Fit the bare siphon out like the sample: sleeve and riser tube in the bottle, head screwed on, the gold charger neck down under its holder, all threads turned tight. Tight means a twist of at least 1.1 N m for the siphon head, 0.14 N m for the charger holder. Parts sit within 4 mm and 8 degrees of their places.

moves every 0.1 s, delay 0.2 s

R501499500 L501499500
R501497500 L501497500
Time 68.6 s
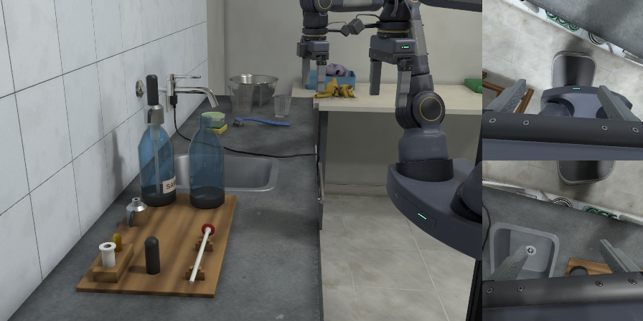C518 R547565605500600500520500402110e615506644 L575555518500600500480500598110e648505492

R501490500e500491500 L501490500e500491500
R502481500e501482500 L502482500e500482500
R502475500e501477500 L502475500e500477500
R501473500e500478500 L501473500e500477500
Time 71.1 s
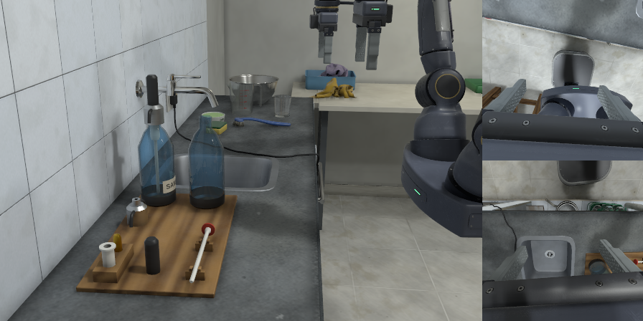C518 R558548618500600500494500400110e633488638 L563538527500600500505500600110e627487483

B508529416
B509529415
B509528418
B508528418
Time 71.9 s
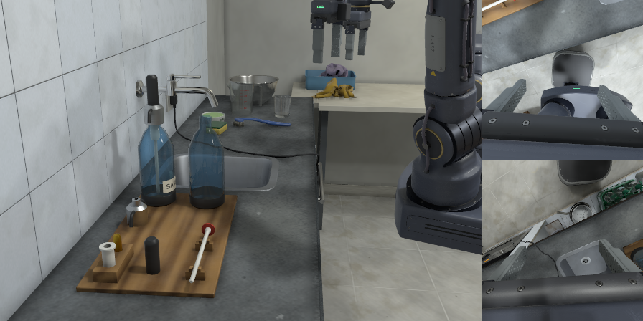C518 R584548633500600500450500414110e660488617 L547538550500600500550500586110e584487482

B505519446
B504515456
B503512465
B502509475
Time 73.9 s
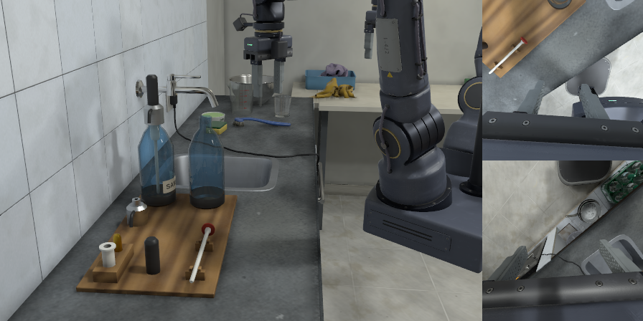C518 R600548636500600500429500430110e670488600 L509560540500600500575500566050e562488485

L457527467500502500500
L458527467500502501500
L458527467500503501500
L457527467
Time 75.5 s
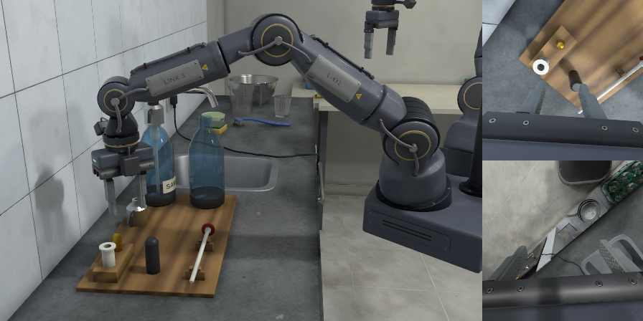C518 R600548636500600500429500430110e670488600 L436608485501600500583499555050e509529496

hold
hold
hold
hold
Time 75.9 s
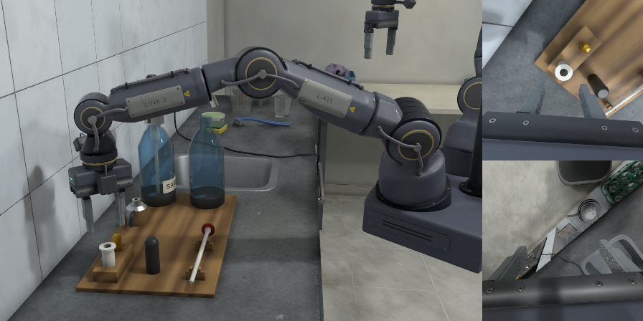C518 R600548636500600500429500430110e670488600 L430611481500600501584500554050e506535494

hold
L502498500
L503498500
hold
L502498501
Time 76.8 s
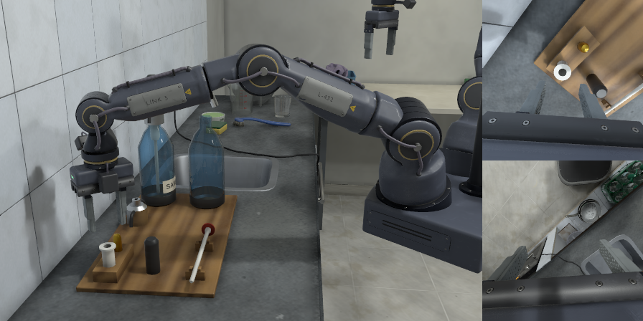C518 R600548636500600500429500430110e670488600 L431611482500600500584500554050e506534494

L498523504
L498524504
L500521503
L501516501
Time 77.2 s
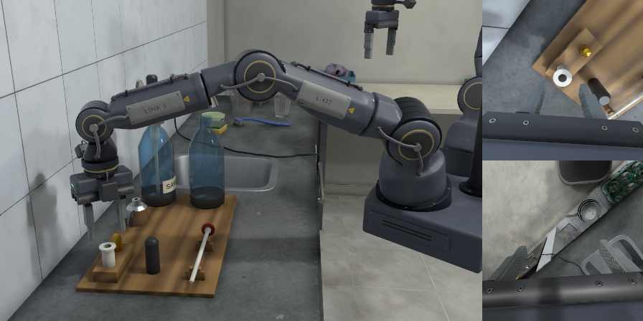C518 R600548636500600500429500430110e670488600 L430617483500600500584500554050e505538495

L501508500
L501502500
hold
L502498500500500501479
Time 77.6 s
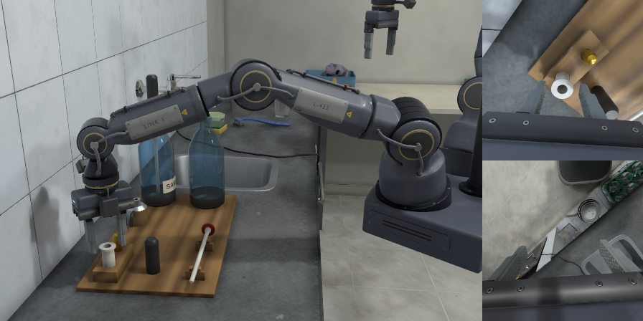C518 R600548636500600500429500430110e670488600 L429624483500600500584500554050e503542495

hold
L501499500
hold
hold
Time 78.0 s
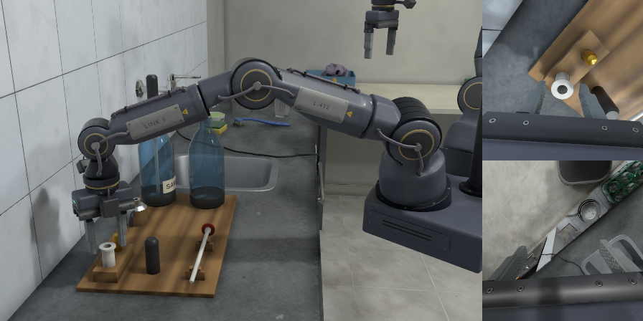C518 R600548636500600500429500430110e670488600 L430624483499600500584500554050e504541495

hold
hold
L502498500500500500495
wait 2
L501499500
hold
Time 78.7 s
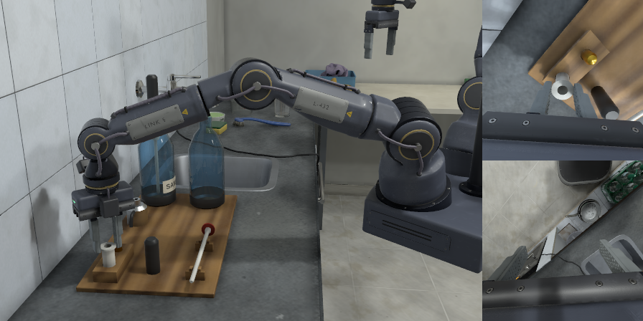C518 R600548636500600500429500430110e670488600 L430624483499600501584500554032e504541495

L501497500
L502484500
L502470501
L505463506500501500500
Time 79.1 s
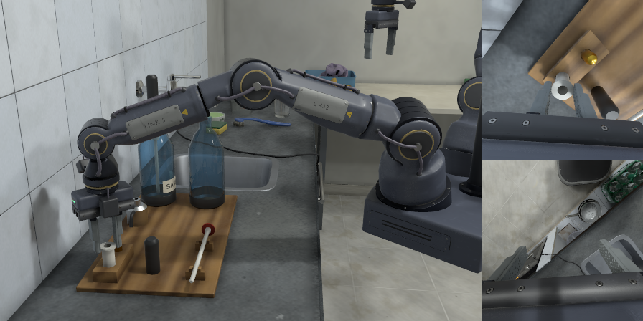C518 R600548636500600500429500430110e670488600 L429622483500600501584500554032e504540495

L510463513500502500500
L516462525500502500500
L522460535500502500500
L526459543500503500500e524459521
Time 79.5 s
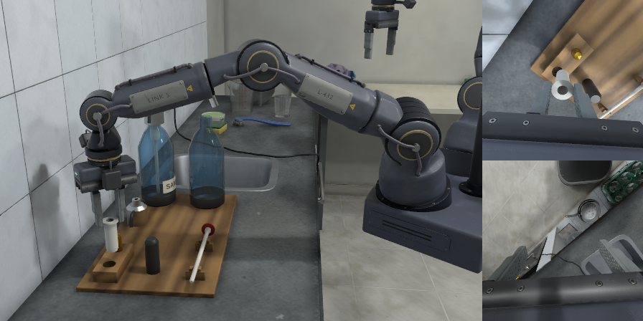C518 R600548636500600500429500430110e670488600 L433607489499600501585500553032e509529498

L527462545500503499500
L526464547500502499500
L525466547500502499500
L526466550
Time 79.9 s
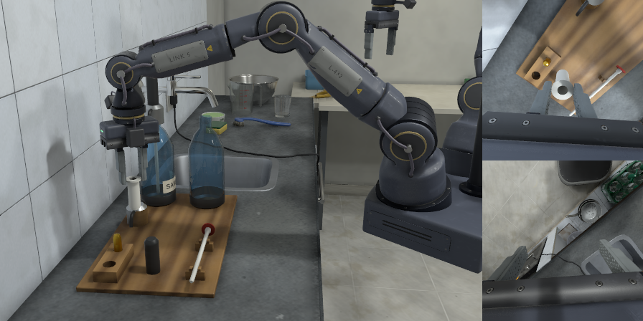C518 R600548636500600500429500430110e670488600 L443592507499600500587500550030e519513505

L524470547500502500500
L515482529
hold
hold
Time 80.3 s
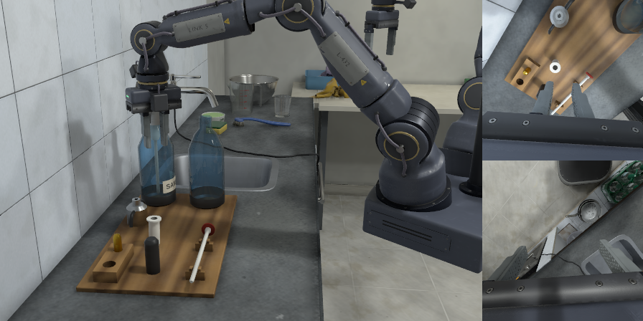C518 R600548636500600500429500430110e670488600 L451581524499600500588501547027e526506509

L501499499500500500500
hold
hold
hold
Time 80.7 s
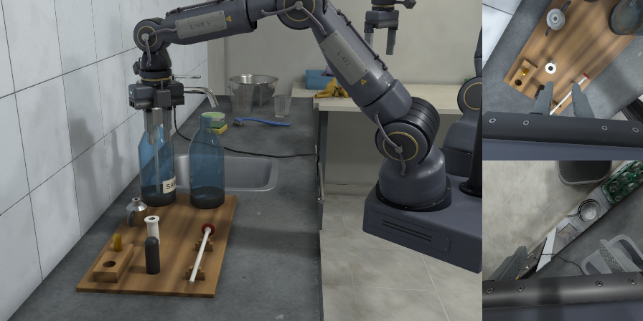C518 R600548636500600500429500430110e670488600 L452580525499600500588501548027e527505510

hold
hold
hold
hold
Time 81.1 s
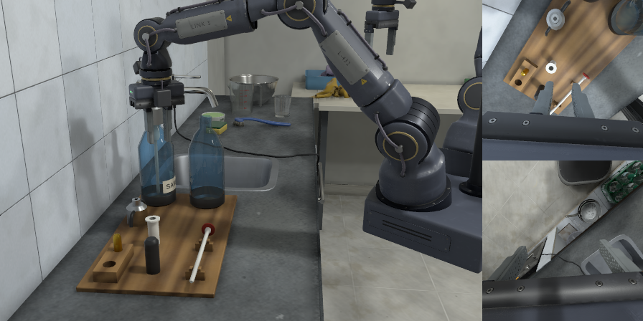C518 R600548636500600500429500430110e670488600 L452580525499600500588501548027e527505510

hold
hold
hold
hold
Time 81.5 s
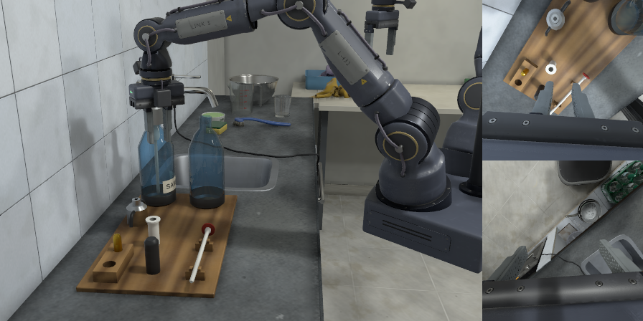C518 R600548636500600500429500430110e670488600 L452580525499600500588500548027e527505510

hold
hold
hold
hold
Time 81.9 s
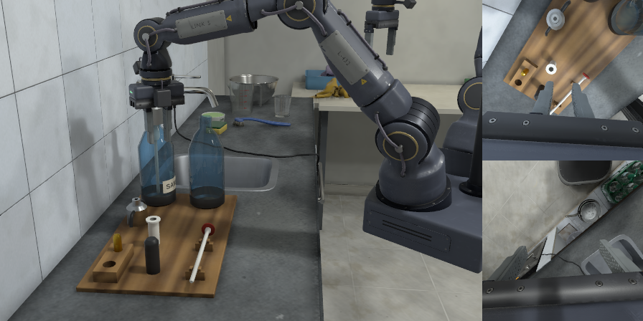C518 R600548636500600500429500430110e670488600 L452580525499600500588500548027e527505510

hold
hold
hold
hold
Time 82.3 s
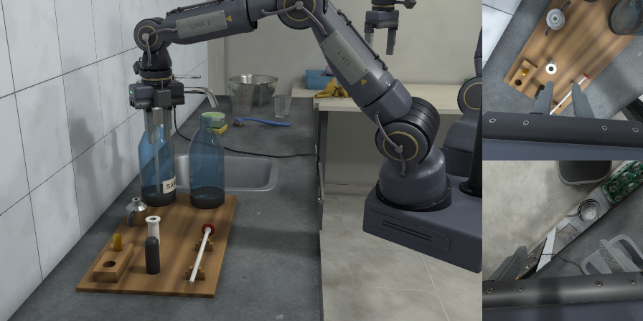C518 R600548636500600500429500430110e670488600 L452580525499600500588500548027e527505510

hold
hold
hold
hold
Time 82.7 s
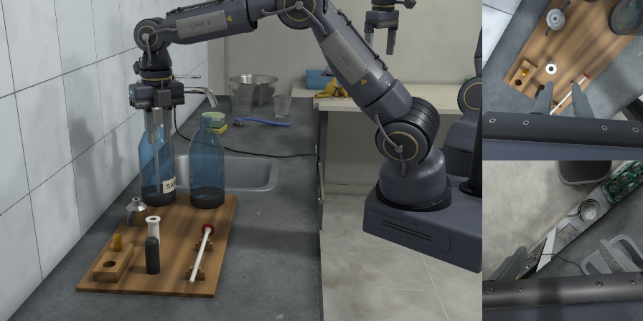C518 R600548636500600500429500430110e670488600 L452580525499600500588500548027e527505510

L499513496500501500522
L498528492500503500500
L496545487500504500500
L495553484500505500500
L494556483500505500500
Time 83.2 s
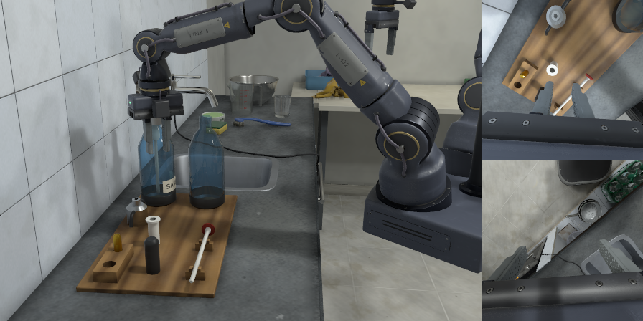C518 R600548636500600500429500430110e670488600 L451591522500600500590500544027e524508510

L494552484501505500500
L496544486501504500500
L498530490500503500500
L500515496
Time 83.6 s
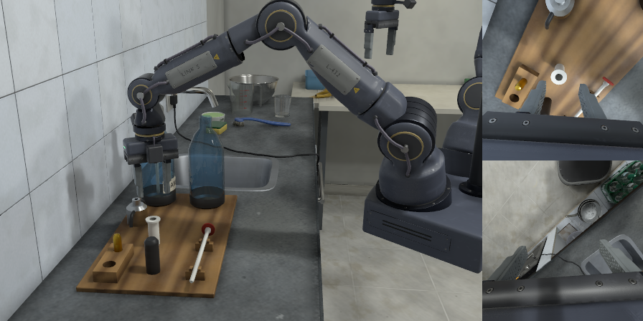C518 R600548636500600500429500430110e670488600 L448611516500600501592499539049e518514509

hold
L501498500500500501500
hold
hold
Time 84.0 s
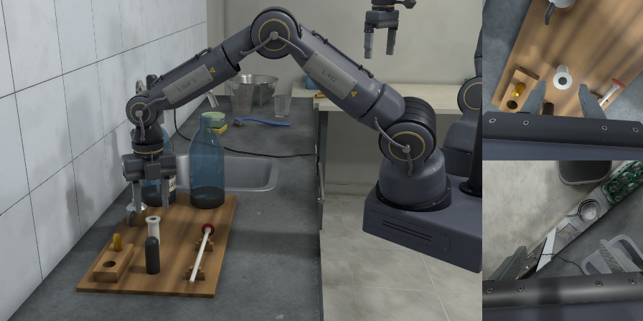C518 R600548636500600500429500430110e670488600 L448617515501600500593499537049e515519508

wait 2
L501507500
L501515500
L501519500
L500515500
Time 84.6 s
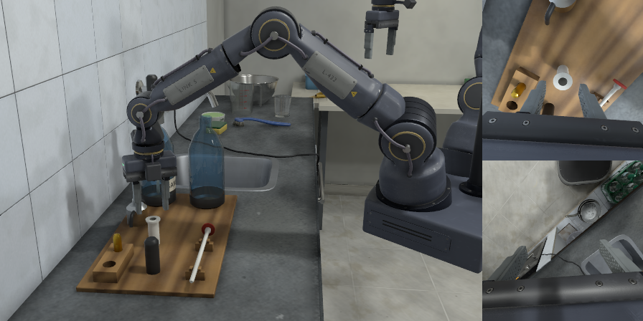C518 R600548636500600500429500430110e670488600 L448620515500600500593500537049e514520508

L501509500
hold
hold
L501499500500500500479
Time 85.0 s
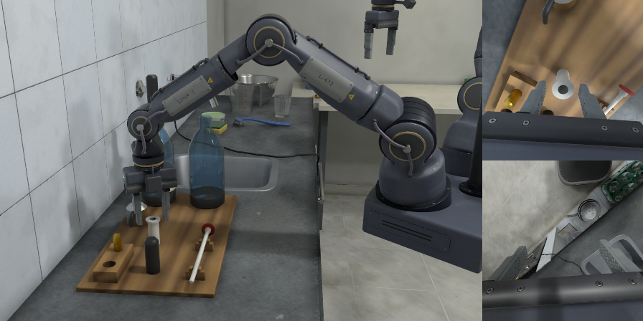C518 R600548636500600500429500430110e670488600 L447624515500600500593500537049e512522509

hold
hold
hold
hold
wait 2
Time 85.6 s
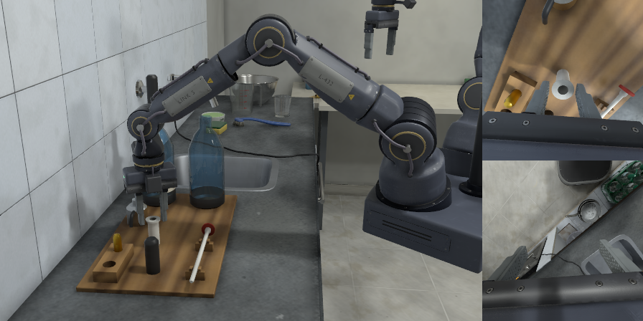C518 R600548636500600500429500430110e670488600 L447625515500600500593500537031e512522509

hold
hold
hold
L501499499
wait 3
L501485500
L502470500
L503458505
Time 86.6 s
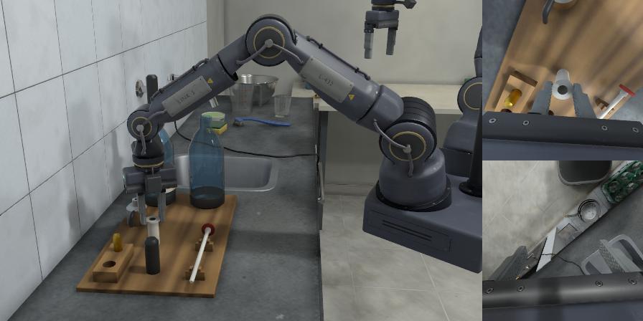C518 R600548636500600500429500430110e670488600 L447623515500600500593499537031e513521508

L507456512500501500500
L510453521500502500500
L514452528500503500500
L516452534
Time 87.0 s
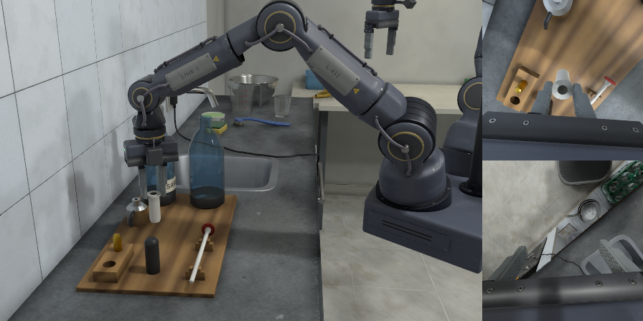C518 R600548636500600500429500430110e670488600 L449607518500600500593500536031e518515508

L516453536500502500500
L517454539
L517457540500501500500
L518458543500502500500
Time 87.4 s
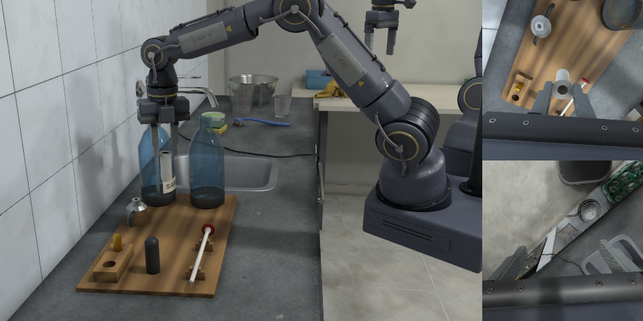C518 R600548636500600500429500430110e670488600 L456585534500600500594500533031e528504512

L518461543
L519463545
L520466546500501499500
L520470548
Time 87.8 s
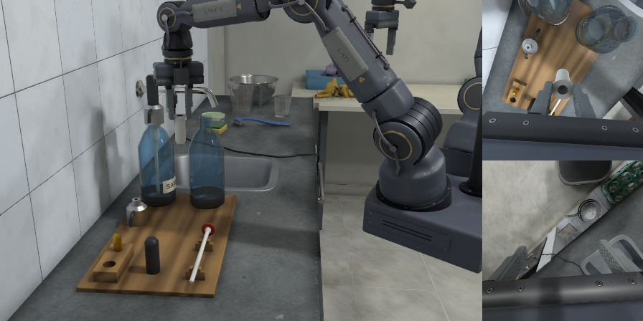C518 R600548636500600500429500430110e670488600 L462571551499600500595500531031e532502516

L520473547500501500500e505504527
L518479541500501500500
L514485531501501500500
L508492517
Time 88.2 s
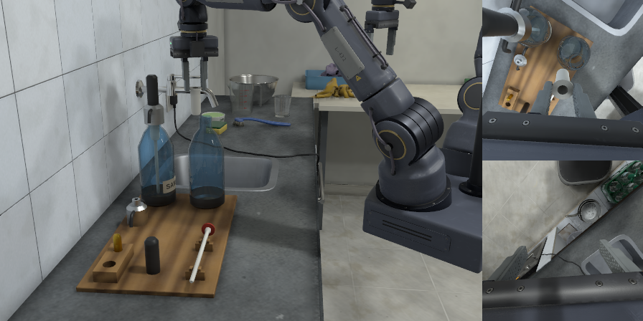C518 R600548636500600500429500430110e670489600 L471558572500600500596500530031e535502527

hold
hold
hold
hold
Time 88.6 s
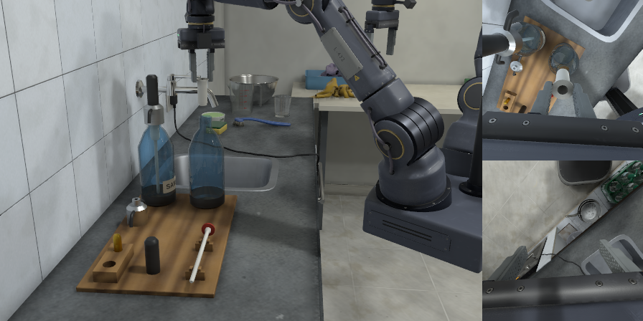C518 R600548636500600500429500430110e670489600 L473556577500600500596500529031e535503530

hold
hold
L500500499
hold
L501500499
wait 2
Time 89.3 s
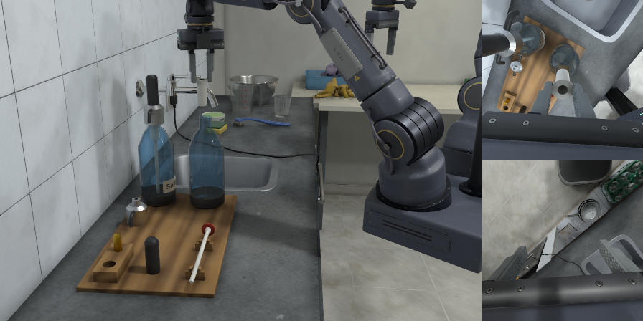C518 R600548636500600500429500430110e670489600 L472556577500600501596500529031e535503529

L503504498499500500500
L505509497
L505512497499500500500
L505512497
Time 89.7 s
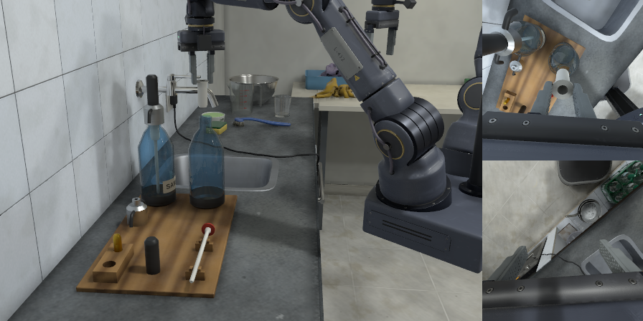C518 R600548636500600500429500430110e670489600 L473558576500600500596500529031e536503529

L504516498
L502518499
L501520499
L501521499
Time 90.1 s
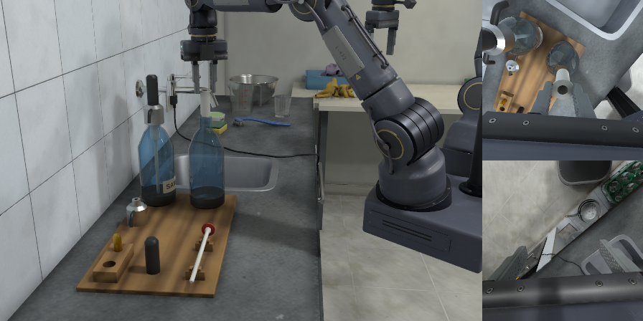C518 R600548636500600500429500430110e670489600 L475565576500600499596500529031e536502528

L501521499
L501520499
L501520499
L501517499
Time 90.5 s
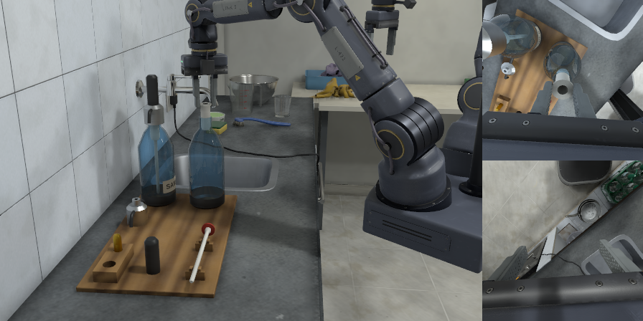C518 R600548636500600500429500430110e670489600 L475573576500600499596500529031e536502528

L501510500
L501503500
hold
hold
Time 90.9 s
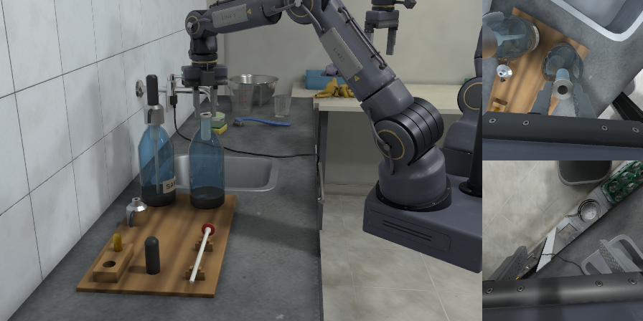C518 R600548636500600500429500430110e670488600 L474579576500600499596500529031e535503529

L501500499499500500514
hold
hold
hold
hold
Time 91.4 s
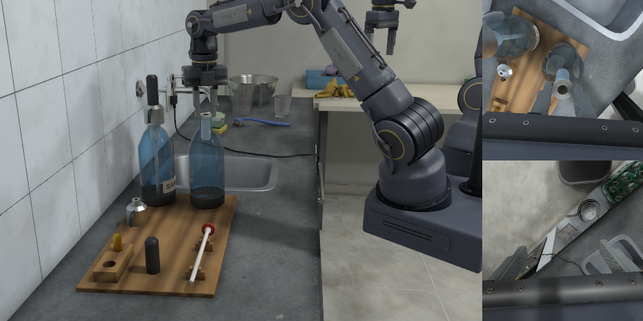C518 R600548636500600500429500430110e670489600 L474579576500600498596500529031e535503529

hold
hold
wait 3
L501499499500501500505
L501492498499501500500
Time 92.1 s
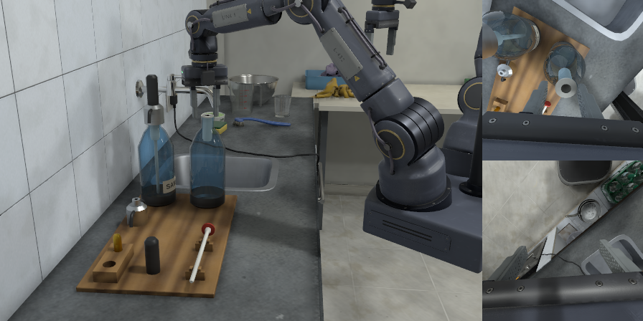C518 R600548636500600500429500430110e670489600 L474578576500600498596500529044e535503529

L502486494497503500500
L505491481493506501500
L507505467488509501500
L508523456486510500500
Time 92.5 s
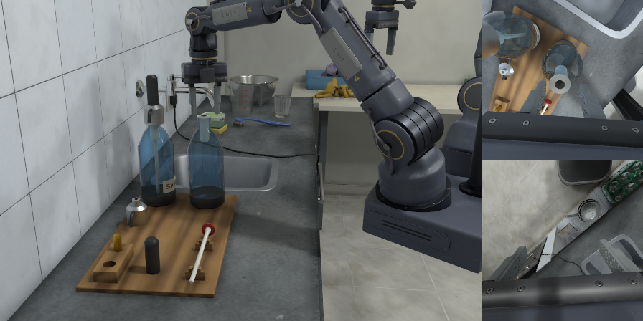C518 R600548636500600500429500430110e670489600 L475575574500600495597501526049e536502528

L507536452486510499500
L506544453487509498500
L505548455488508498500
L503551459489507498500
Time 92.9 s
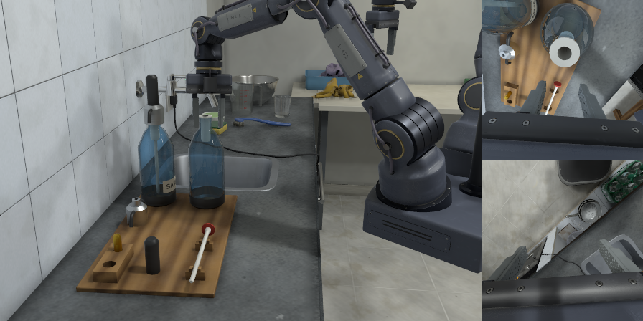C518 R600548636500600500429500430110e670489600 L477584559499598479599504513049e537501526

L502552463490507499500
L501554465490507498500
L500551470492506498500e483523519
L499544476494505499500
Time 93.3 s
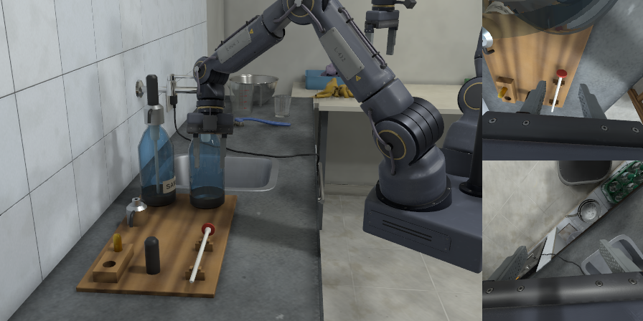C518 R600548636500600500429500430110e670489600 L479608539498592461600502500049e531507529

L499535482495504499500
L499518491
hold
L501499499
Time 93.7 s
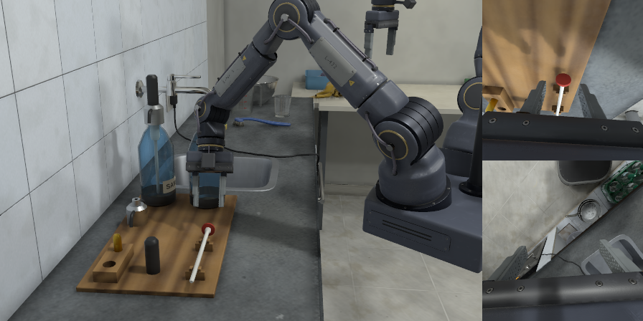C518 R600548636500600500429500430110e670488600 L478624531497589454600500494049e526514534

hold
L501500499
L502506495500501500500
L503512490499502500500
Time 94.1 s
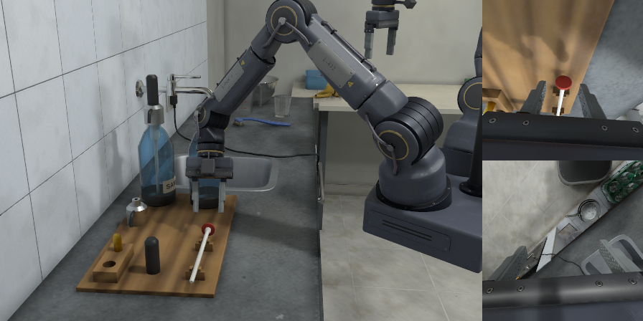C518 R600548636500600500429500430110e670488600 L478626530497589454600500493049e526515535

L503515488
L501515489
L500515491
L500514492
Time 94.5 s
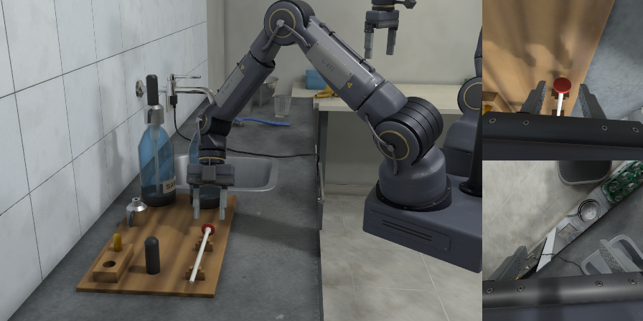C518 R600548636500600500429500430110e670488600 L478631527496588453600500492049e524517535

L501508495
hold
hold
L500499500500500501475
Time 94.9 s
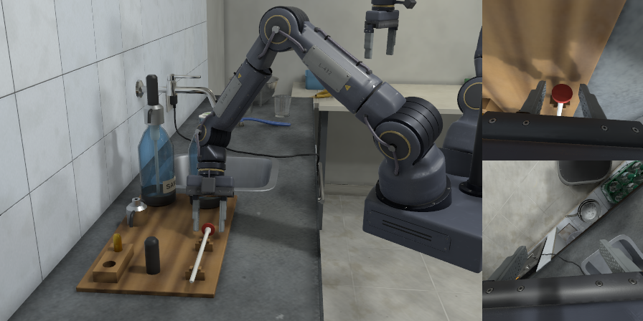C518 R600548636500600500429500430110e670488600 L478636524496588453600500492049e522519536

hold
hold
L501499499
hold
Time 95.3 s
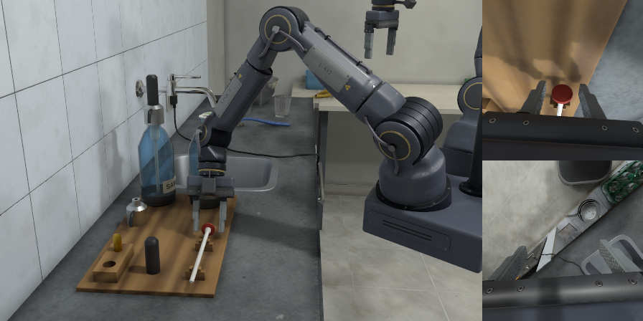C518 R600548636500600500429500430110e670488600 L478636524496588453600500492044e522519536

hold
hold
L501499500500500500492
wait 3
L501485499501500500500
L501469500503500500500
L501453503508499500500
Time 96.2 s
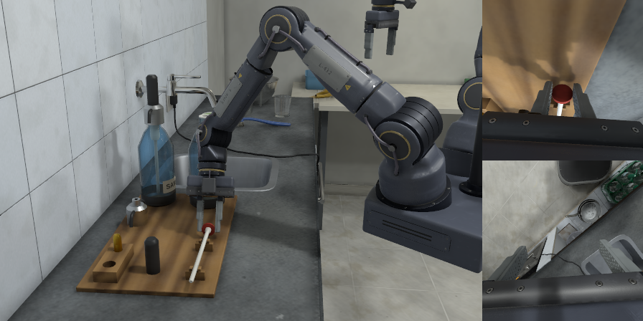C518 R600548636500600500429500430110e670488600 L478635524496588453600500491030e523518535

L501445506513499501500
L501440509518499501500
L501438511521499501500
L501440514522499500500
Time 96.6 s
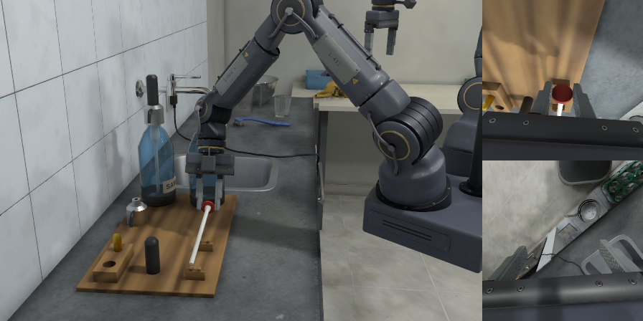C518 R600548636500600500429500430110e670488600 L478619525495593462600502492030e529507525

L501439518523499501500
L501440520524498501500
L502439521525498500500
L501439523525499500500
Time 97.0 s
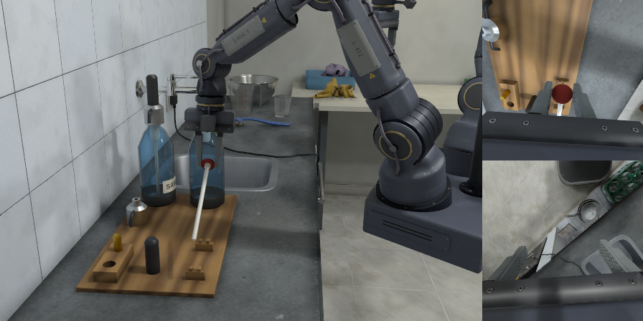C518 R600548636500600500429500430110e670488600 L479594531494600493600505495030e541494504

L501440524524499500500
L500439526524498500500
L500438527524498500500
L499439529523499500500
